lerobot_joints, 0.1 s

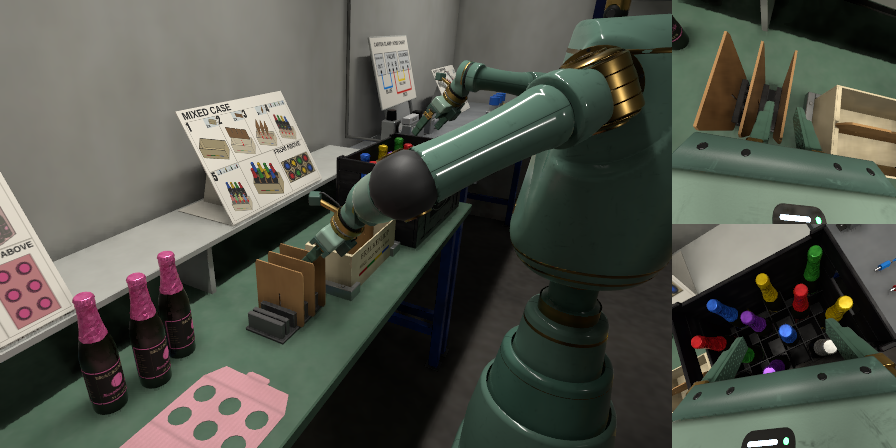R joints 47 69 -45 125 74 -99 -86, 486 -365 310, 58 -17 -79, -27 -96 0, 110. L joints 67 51 -99 104 36 -62 -79, 524 254 129, 65 0 -76, 1 -100 0, 28. Torso joints 401. Base. Camera 42 994 610, 45 -79 -41, -87 -50 1
{"right_j1.pos": 47.2, "right_j2.pos": 68.7, "right_j3.pos": -44.8, "right_j4.pos": 124.5, "right_j5.pos": 73.7, "right_j6.pos": -98.6, "right_j7.pos": -85.8, "right_grip.pos": 100, "left_j1.pos": 66.5, "left_j2.pos": 50.9, "left_j3.pos": -98.6, "left_j4.pos": 104.3, "left_j5.pos": 36.0, "left_j6.pos": -62.3, "left_j7.pos": -79.0, "left_grip.pos": 26, "t1.pos": 401.1, "forward.pos": 0.0, "left.pos": 0.0, "turn_left.pos": 0.0}

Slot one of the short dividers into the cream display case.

{"right_j1.pos": 47.1, "right_j2.pos": 68.7, "right_j3.pos": -44.8, "right_j4.pos": 124.5, "right_j5.pos": 73.6, "right_j6.pos": -98.5, "right_j7.pos": -85.8, "right_grip.pos": 100, "left_j1.pos": 65.6, "left_j2.pos": 50.0, "left_j3.pos": -98.6, "left_j4.pos": 102.3, "left_j5.pos": 34.5, "left_j6.pos": -60.8, "left_j7.pos": -79.0, "left_grip.pos": 26, "t1.pos": 401.1, "forward.pos": 0.0, "left.pos": 0.0, "turn_left.pos": 0.0}
